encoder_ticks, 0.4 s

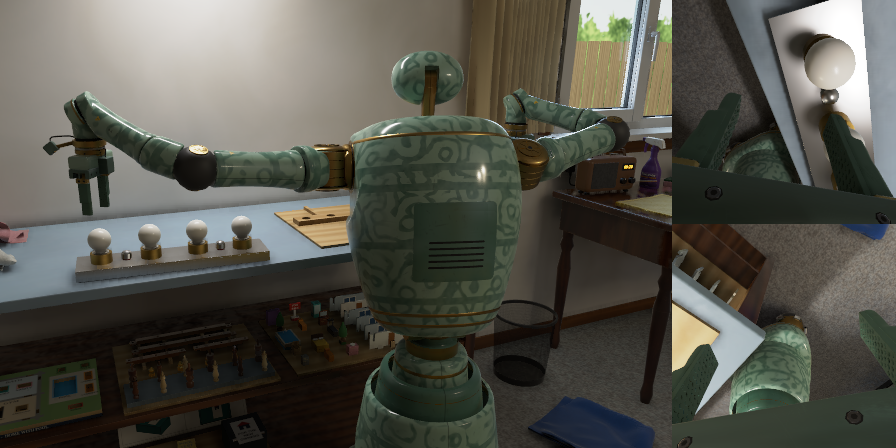R joints 137 72 -105 112 -119 125 16, 459 -369 171, 0 1 -100, -33 -94 -1, 110. L joints 100 118 -62 63 139 -144 -103, 124 769 182, 0 0 -100, 97 -26 0, 65. Torso joints 187. Base. Camera -1224 400 522, 95 -13 -28, -13 -99 1
3608,2871,855,3326,695,3467,2230,110,3185,3392,1338,2769,3632,408,870,65,187,0,0,2048

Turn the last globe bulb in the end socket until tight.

3607,2871,855,3326,695,3465,2230,110,3138,3433,1341,2785,3658,441,838,65,187,0,0,2048
